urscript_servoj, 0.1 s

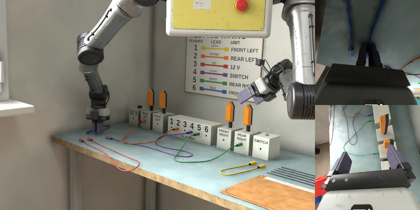R joints -36 3 -1 140 -135 73 -48, 239 -119 227, 41 68 -61, 80 -59 -12, 94. L joints 38 46 -69 45 -103 56 -10, 463 533 14, -5 1 -100, -12 -99 0, 11. Torso joints 547. Base. Camera -1334 -39 456, 97 16 -17, 17 -99 2
servoj([-0.6295, 0.0517, -0.0207, 2.4432, -2.3554, 1.2773, -0.8461]) # right
rq_move(0) # right
servoj([0.6604, 0.8075, -1.2088, 0.7901, -1.7981, 0.9703, -0.1760]) # left
rq_move(226) # left
set_torso([0.547])
set_base([0.000, 0.000, 0.0000])

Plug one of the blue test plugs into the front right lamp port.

servoj([0.6626, 0.8257, -1.2108, 0.8232, -1.8027, 0.9793, -0.1578]) # left
rq_move(255) # left
set_base([0.000, 0.000, -0.0005])
